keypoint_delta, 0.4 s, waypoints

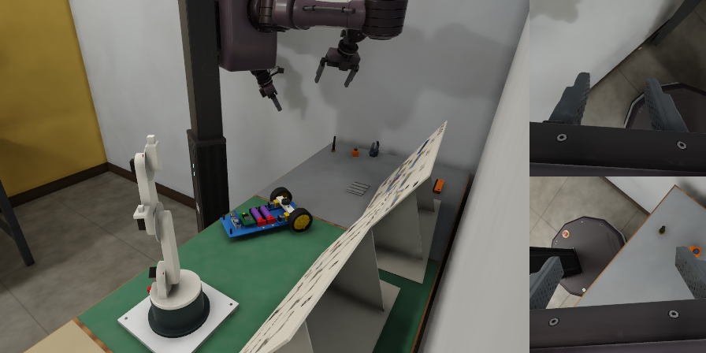R 254 230 1245, -22 88 42, 97 16 16, 110. L 64 401 1536, 45 89 12, 15 6 -99, 53. Base. Camera 546, 0 45 89, 100 0 0

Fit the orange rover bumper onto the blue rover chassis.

R555528482544523526532519392 L500500499 B500500500
